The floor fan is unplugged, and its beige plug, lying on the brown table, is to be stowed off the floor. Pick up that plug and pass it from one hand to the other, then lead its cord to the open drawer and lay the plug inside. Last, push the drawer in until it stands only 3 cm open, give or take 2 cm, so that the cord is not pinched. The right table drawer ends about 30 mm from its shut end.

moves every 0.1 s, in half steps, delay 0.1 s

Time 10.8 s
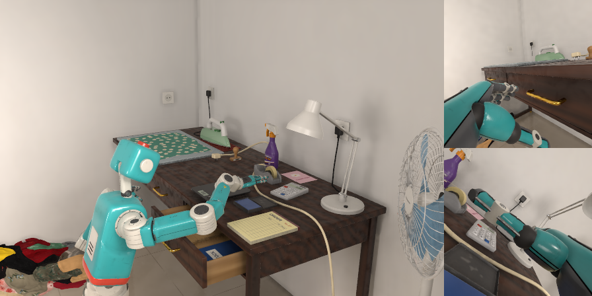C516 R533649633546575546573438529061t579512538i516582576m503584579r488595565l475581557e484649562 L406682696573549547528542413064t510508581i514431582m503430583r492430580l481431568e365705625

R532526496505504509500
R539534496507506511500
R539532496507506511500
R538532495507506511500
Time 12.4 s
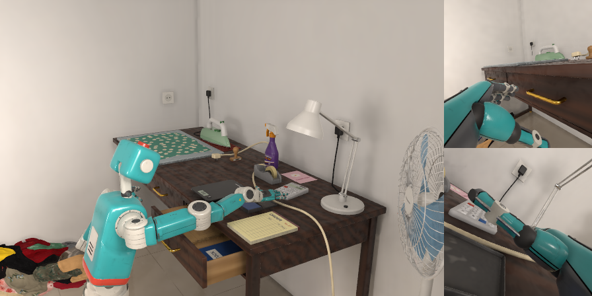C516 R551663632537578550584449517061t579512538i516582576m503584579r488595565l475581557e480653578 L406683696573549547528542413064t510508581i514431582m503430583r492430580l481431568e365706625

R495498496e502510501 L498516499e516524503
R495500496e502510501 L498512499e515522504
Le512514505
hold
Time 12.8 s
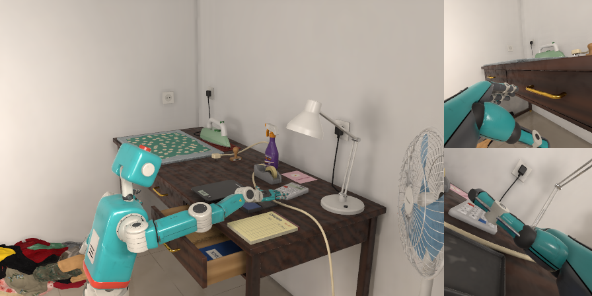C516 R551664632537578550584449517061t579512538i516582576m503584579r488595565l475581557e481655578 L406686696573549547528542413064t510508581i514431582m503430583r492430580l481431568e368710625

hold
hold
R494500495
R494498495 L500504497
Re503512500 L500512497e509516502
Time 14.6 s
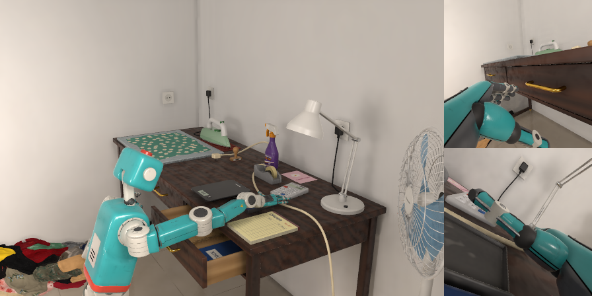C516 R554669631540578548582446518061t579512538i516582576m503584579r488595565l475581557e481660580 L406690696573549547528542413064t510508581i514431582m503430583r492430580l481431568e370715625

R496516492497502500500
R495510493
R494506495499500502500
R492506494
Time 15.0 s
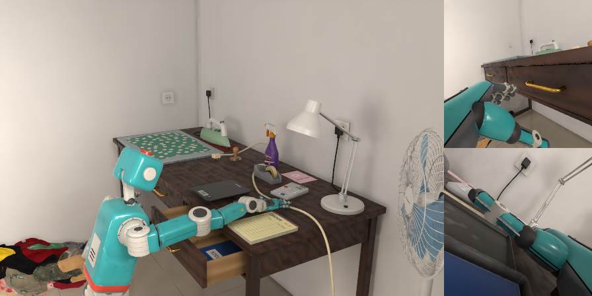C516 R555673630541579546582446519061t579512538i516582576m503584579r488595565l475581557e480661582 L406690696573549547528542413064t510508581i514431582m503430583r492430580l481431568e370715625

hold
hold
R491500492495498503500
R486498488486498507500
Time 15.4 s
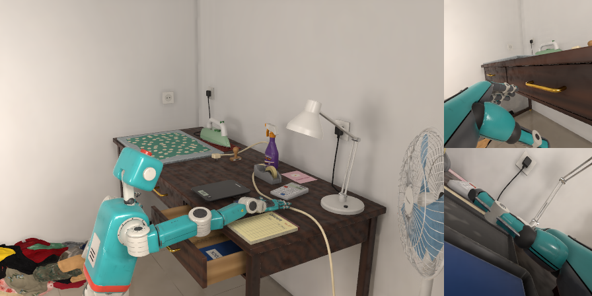C516 R555673630540579546583447519061t579512538i516582576m503585579r488595565l475581557e480661582 L406690696573549547528542413064t510508581i514431582m503430583r492430580l481431568e370715625

R485494487484496507500
R485494487482496506500
R484496484482496506500
R483496486482496506500
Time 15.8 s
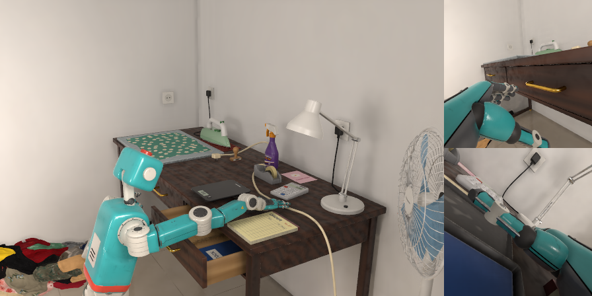C516 R553673628535586537584453527062t579512538i516582576m503586579r488595565l475581557e481659581 L406690696573549547528542413064t510508581i514431582m503430583r492430580l481431568e370715625

R484496484482496506500
R483496486483494504500
R485498487486494504500
R486498488489496504500
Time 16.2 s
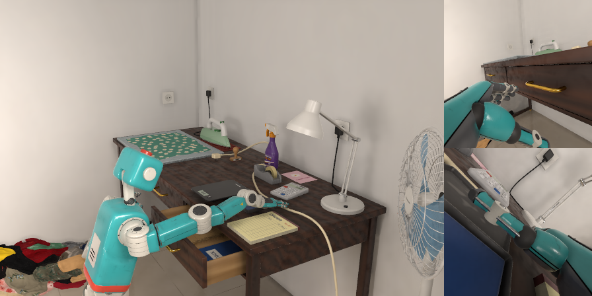C516 R551673626531591527585461536062t579512538i516582576m503586578r488595565l475581557e481657579 L406690696573549547528542413064t510508581i514431582m503430583r492430580l481431568e370715625

R489498491493498502500
hold
hold
hold
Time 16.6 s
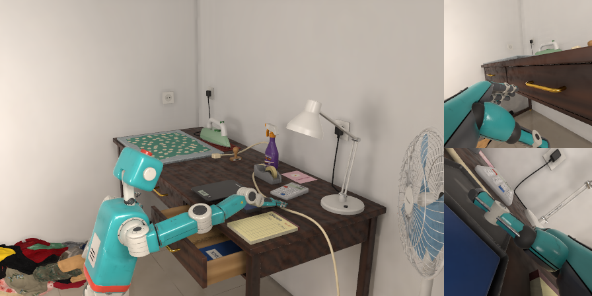C516 R550672624529593522585464539062t579512538i516582575m503586578r488595565l475581557e481656579 L406690696573549547528542413064t510508581i514431582m503430583r492430580l481431568e370715625

hold
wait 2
Ri499495503m500488504
hold
hold
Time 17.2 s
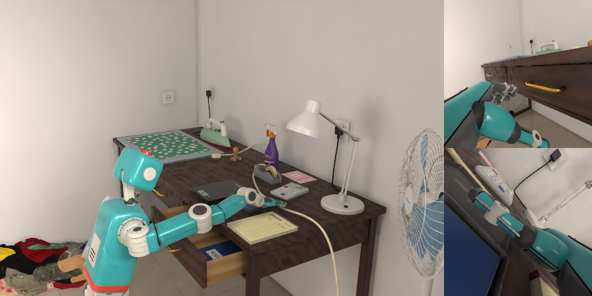C516 R550672624529593522585464539061t579512538i515581576m503585579r488595565l475581557e481656579 L406690696573549547528542413064t510508581i514431582m503430583r492430580l481431568e370715625

hold
hold
hold
hold
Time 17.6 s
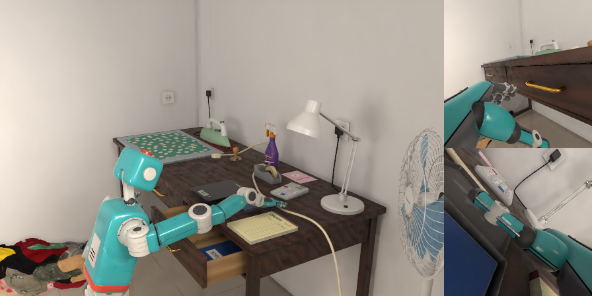C516 R550672624529593522585464539057t579512538i515578578m502580581r488595565l475581557e481656579 L406690696573549547528542413064t510508581i514431582m503430583r492430580l481431568e370715625

hold
hold
hold
R501502483497502500500l499502498
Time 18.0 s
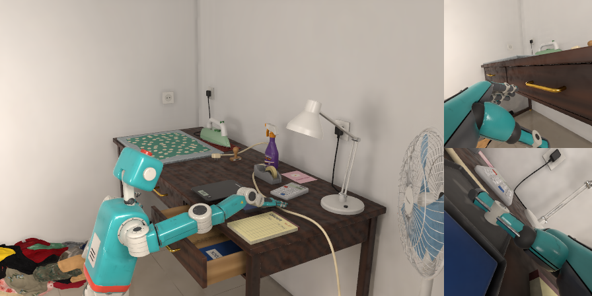C516 R550672624529593522585464539057t579512538i515578578m502580581r488595565l475581557e481656579 L406690696573549547528542413064t510508581i514431582m503430583r492430580l481431568e370715625

R509502471494504498500
R511502465496506499500
R509502464498506499500
R506500471500506500500l501499501
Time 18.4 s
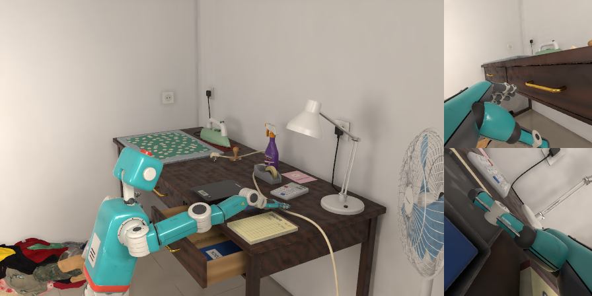C516 R552673620530593519586465538055t579512538i515578578m504577582r488595565l474582555e481656579 L406690696573549547528542413064t510508581i514431582m503430583r492430580l481431568e370715625

R501498480501504498500
R498494490
R495494493
R494492495
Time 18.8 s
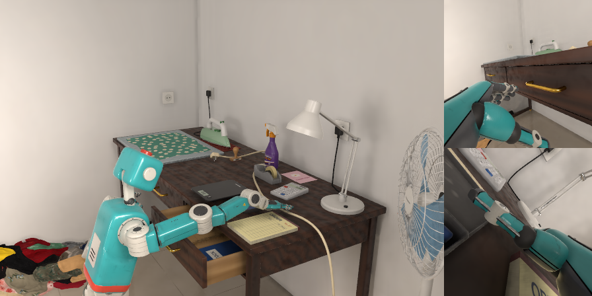C516 R554672617531593518586464536055t579512538i515577578m504576582r488595565l475581556e482656577 L406690696573549547528542413064t510508581i514431582m503430583r492430580l481431568e370715625

R493492496501500498500e501500498
Re504504493
R494498495
hold
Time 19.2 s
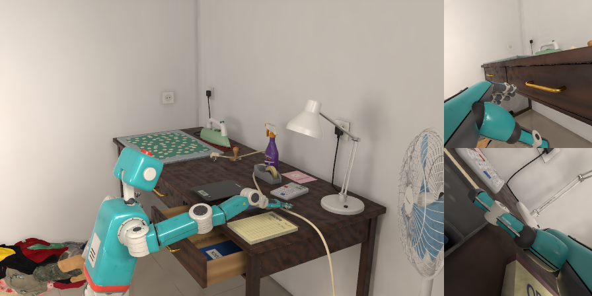C516 R554671617532593519586463536055t579512538i515577578m503576582r488595565l475581556e482655577 L406690696573549547528542413064t510508581i514431582m503430583r492430580l481431568e370715625

hold
hold
hold
hold
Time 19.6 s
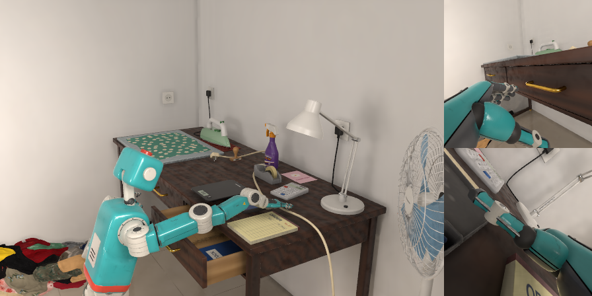C516 R554671617532593519586463536055t579512538i515577578m504576582r488595565l475581556e482655577 L406690696573549547528542413064t510508581i514431582m503430583r492430580l481431568e370715625

hold
R497496497499500494500
R500494497501500490500
R500494497503500490500m499499500
R498494496504500493500
hold
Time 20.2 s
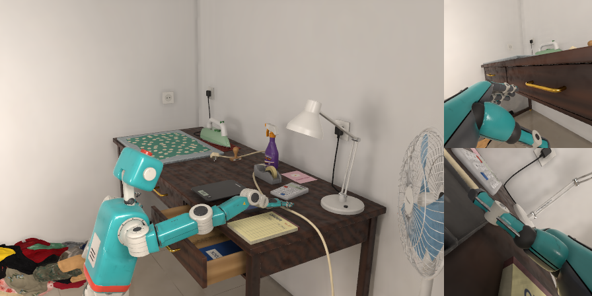C516 R555670617537591519584459536054t579512538i515577578m503575582r488595565l475581556e482656576 L406690696573549547528542413064t510508581i514431582m503430583r492430580l481431568e370715625

R495498496
hold
hold
hold
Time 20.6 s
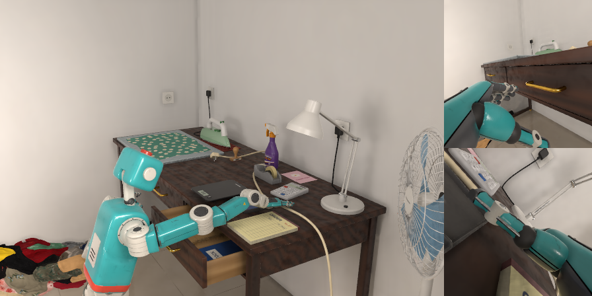C516 R555669617538590520583457536054t579512538i515577578m503575582r488595565l475581556e482656576 L406690696573549547528542413064t510508581i514431582m503430583r492430580l481431568e370715625

hold
Rt499503501i500496503m500494501
Rt497508503i499489504m499488502
Rt494516507i499491504
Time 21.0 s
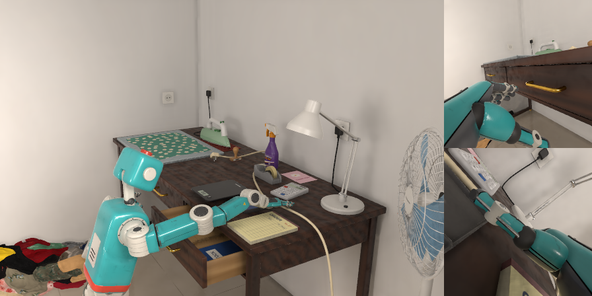C516 R555669617538590520583457536050t578514538i515576580m503572583r488595565l475581556e482656576 L406690696573549547528542413064t510508581i514431582m503430583r492430580l481431568e370715625

Rt493516506i500498500m500491500
Rt494513505m500495499
Rm500495499
Ri500503499
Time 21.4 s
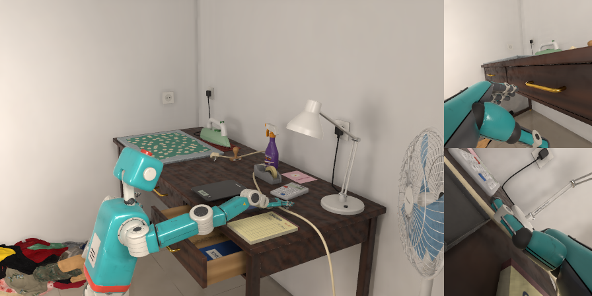C516 R555669617538590520583457536024t571531545i514568583m503563583r488595565l475581556e482656576 L406690696573549547528542413064t510508581i514431582m503430583r492430580l481431568e370715625

hold
hold
Rt500501499i500500499
hold
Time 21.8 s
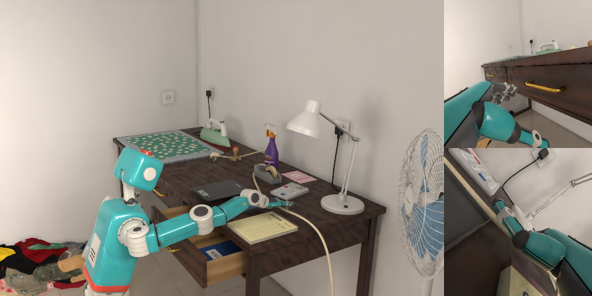C516 R555669617538590520583457536023t570533546i514571582m503562583r488595565l475581556e482656576 L406690696573549547528542413064t510508581i514431582m503430583r492430580l481431568e370715625

R495500496501500498500
R500498500504500493500i500503499
R503498503506500487500
R503496503507500485500t500500499i500502499
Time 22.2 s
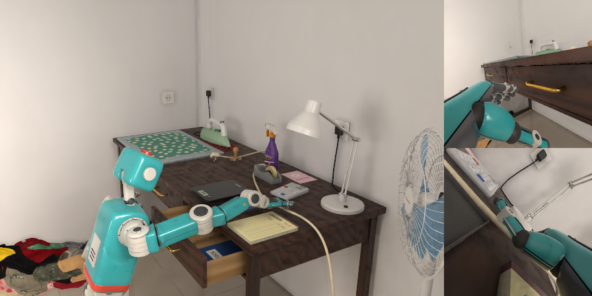C516 R556669618541589521582454535022t570534545i514569582m503561583r488595565l475581556e482656577 L406690696573549547528542413064t510508581i514431582m503430583r492430580l481431568e370715625

R503494500506500487500
R500494497i500498501
Rt500501499i500496501
hold
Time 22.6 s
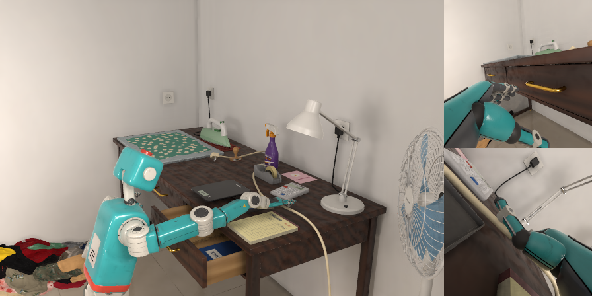C516 R558668619547585524578447534021t570534544i514570582m503560583r488595565l475581556e482657576 L406690696573549547528542413064t510508581i514431582m503430583r492430580l481431568e370715625

Ri500499500
Ri500498500
Rt500500499i500497500
hold
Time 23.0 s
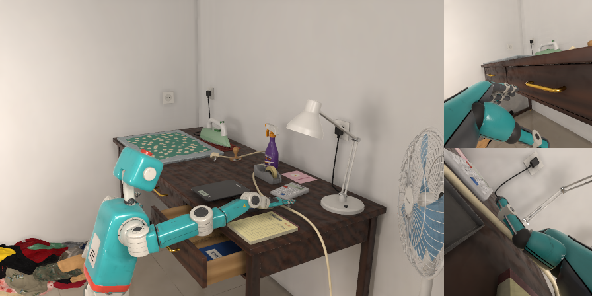C516 R558668619547585524578447534018t570535543i514566583m503560583r488595565l475581556e482657577 L406690696573549547528542413064t510508581i514431582m503430583r492430580l481431568e370715625

Ri500497500
Rt494493515i500492501m500491500
Rt494493514i500489500
Rt494495512i500489500m500491500
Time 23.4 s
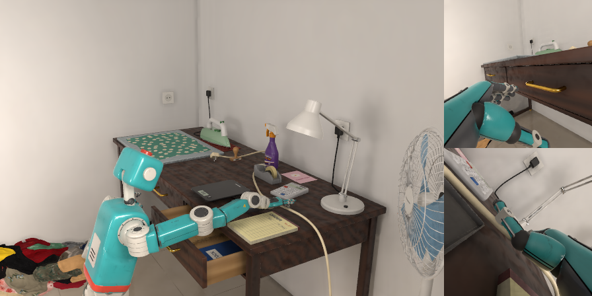C516 R558668619547585524578447534017t568531551i514559583m503556583r488595565l475581556e482657577 L406690696573549547528542413064t510508581i514431582m503430583r492430580l481431568e370715625

Rt496497506i500491499m500492499
Ri500495500
Ri500497500m500497500
hold
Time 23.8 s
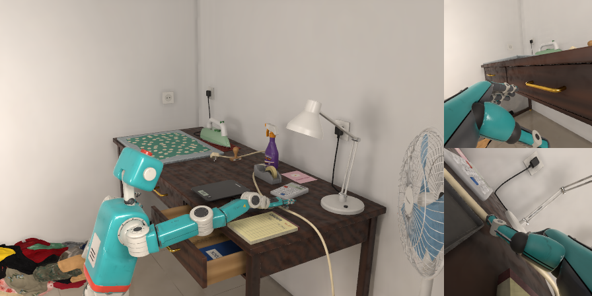C516 R558668619547585524578447534012t562527560i514549583m503548583r488595565l475581556e482657577 L406690696573549547528542413064t510508581i514431582m503430583r492430580l481431568e370715625

Rm500499500
hold
Rt500501500
hold
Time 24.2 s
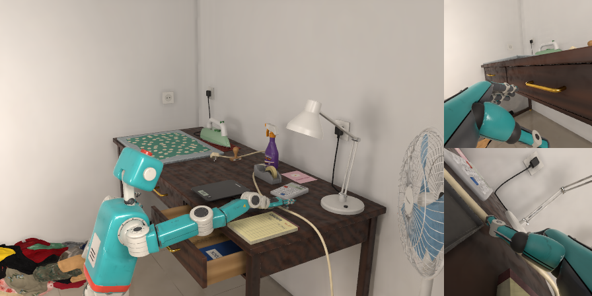C516 R558668619547585524578447534012t562526560i514549583m503548583r488595565l475581556e482657577 L406690696573549547528542413064t510508581i514431582m503430583r492430580l481431568e370715625

hold
hold
hold
hold
R497496497503500497500
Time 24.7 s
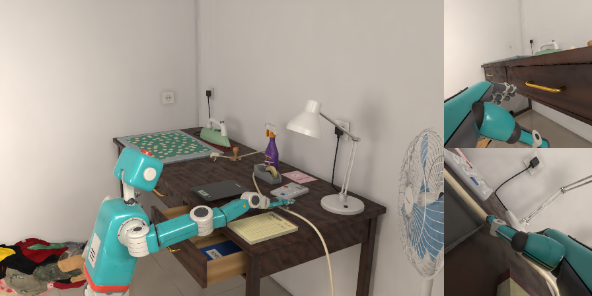C516 R558668619547585524578447534011t562527560i514549583m503548583r488595565l475581556e482657577 L406690696573549547528542413064t510508581i514431582m503430583r492430580l481431568e370715625

R498494499504500493500
R500492497505500491500
R498492496504500493500
R495494496
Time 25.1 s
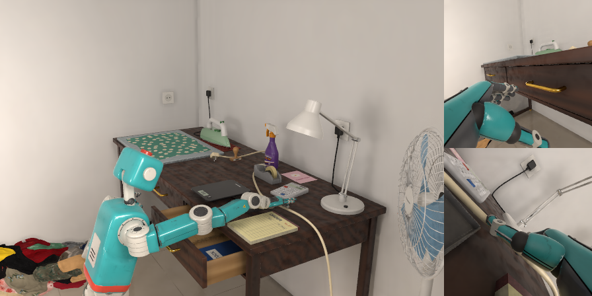C516 R559667619551582526576443532011t562527560i514548583m503548583r488595565l475581556e482657578 L406690696573549547528542413064t510508581i514431582m503430583r492430580l481431568e370715625

R493496496501500498500e502504494
Re504504493
R494500495
hold
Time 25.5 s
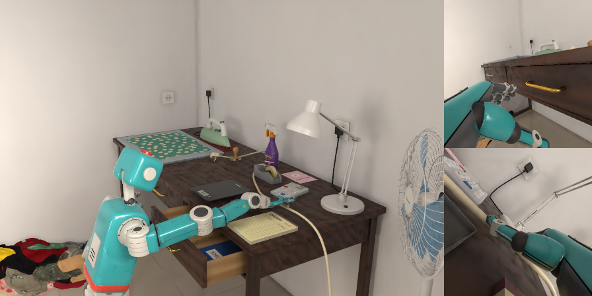C516 R559666619552581527575442532011t562527560i514548583m503548583r488595565l475581556e482657577 L406690696573549547528542413064t510508581i514431582m503430583r492430580l481431568e370715625

hold
hold
hold
R492494494
R492492494
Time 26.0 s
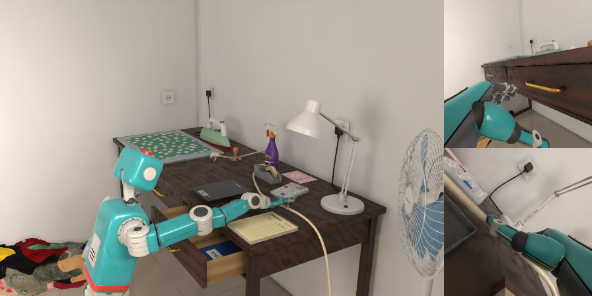C516 R559666619552581527575442532011t562527560i514548583m503548583r488595565l475581556e482657578 L406690696573549547528542413064t510508581i514431582m503430583r492430580l481431568e370715625

R492494494
hold
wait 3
Rt496494505
hold
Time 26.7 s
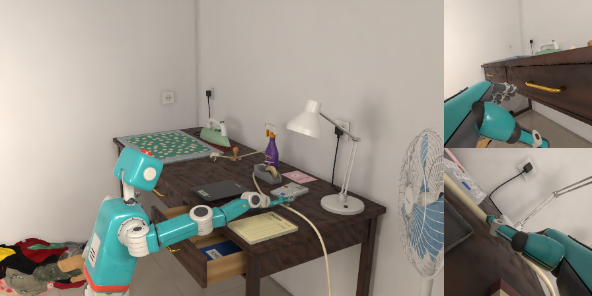C516 R559665619552581527575442532011t562527560i514548583m503548583r488595565l475581556e482657577 L406690696573549547528542413064t510508581i514431582m503430583r492430580l481431568e370715625

Rt496495505
Rt497497504
Rt497498503
Rt497499502
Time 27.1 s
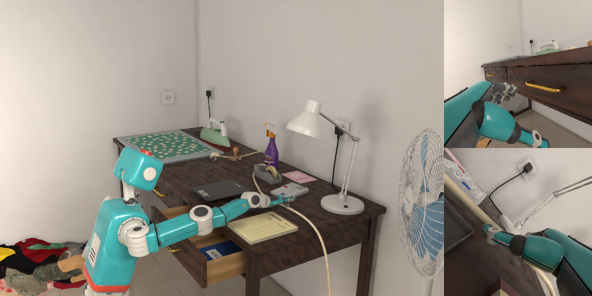C516 R559665619552581527575442532017t558521566i514548583m503548583r488595565l475581556e482657577 L406690696573549547528542413064t510508581i514431582m503430583r492430580l481431568e370715625

Rt498499501
hold
Rt499500501
hold
Rt499500501
hold
hold
Rt499500501
hold
hold
Rt499500500
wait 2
Rt499499501
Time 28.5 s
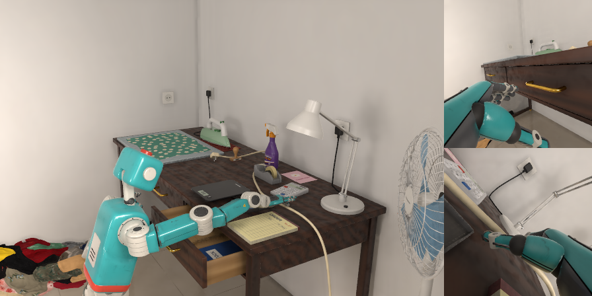C516 R559665619552581527575442532019t552519570i514548583m503548583r488595565l475581556e482657577 L406690696573549547528542413064t510508581i514431582m503430583r492430580l481431568e370715625

hold
hold
Rt499500501
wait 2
Rt492498504
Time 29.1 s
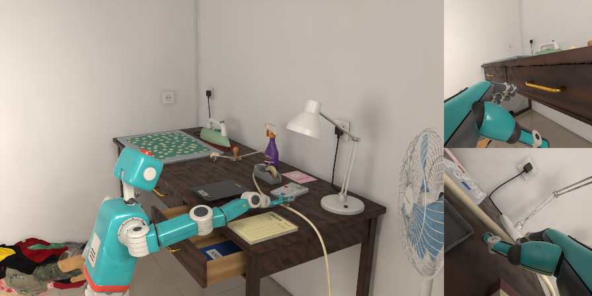C516 R559665619552581527575442532019t551519572i514548583m503548583r488595565l475581556e482657577 L406690696573549547528542413064t510508581i514431582m503430583r492430580l481431568e370715625

Rt488498506
Rt488498506
Rt494499503
Rt488499504
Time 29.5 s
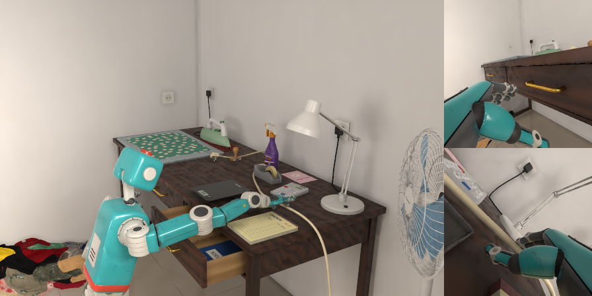C516 R559665619552581527575442532021t539517578i514548583m503548583r488595565l475581556e482657577 L406690696573549547528542413064t510508581i514431582m503430583r492430580l481431568e370715625

Rt488499503
Rt487500503
Rt488500502
Rt488501501
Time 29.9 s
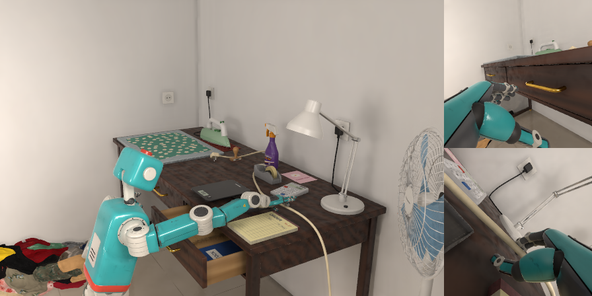C516 R559665619552581527575442532022t525516582i514548583m503548583r488595565l475581556e482657577 L406690696573549547528542413064t510508581i514431582m503430583r492430580l481431568e370715625

Rt488501500
Rt491501500
hold
hold
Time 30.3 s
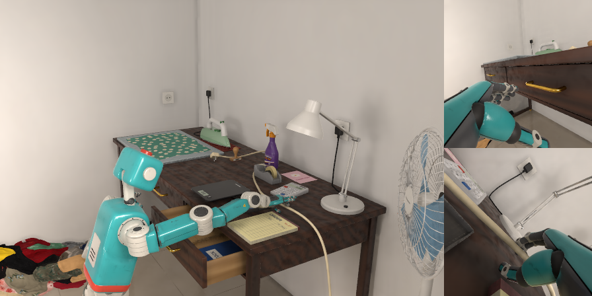C516 R559665619552581527575442532021t511517582i514548583m503548583r488595565l475581556e482657577 L406690696573549547528542413064t510508581i514431582m503430583r492430580l481431568e370715625

hold
Rt500506500i500495500m500496500
Rt502519495i501495500m500493499
Rt502520494i501494500m500493499
Ri500494500m500492499
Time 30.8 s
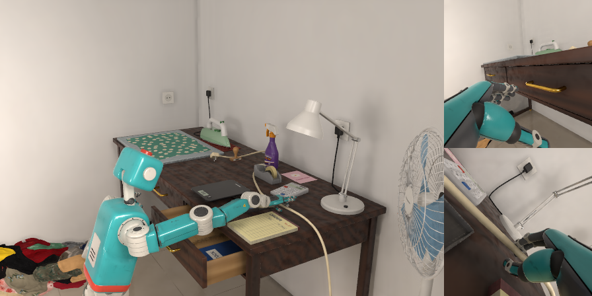C516 R559665619552581527575442532006t511528581i515544583m503543583r488595565l475581556e482657577 L406690696573549547528542413064t510508581i514431582m503430583r492430580l481431568e370715625

Rt501507497i499493499m500492498
Ri499492499m500492498
Ri499491498m500491497
Ri499491497
hold
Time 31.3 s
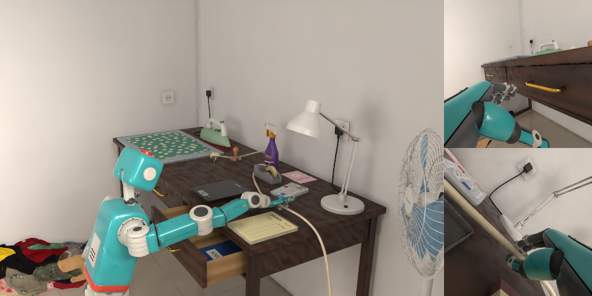C516 R559665619552581527575442532001t511530580i514541584m502541583r488595565l475581556e482657577 L406690696573549547528542413064t510508581i514431582m503430583r492430580l481431568e370715625

hold
hold
hold
hold
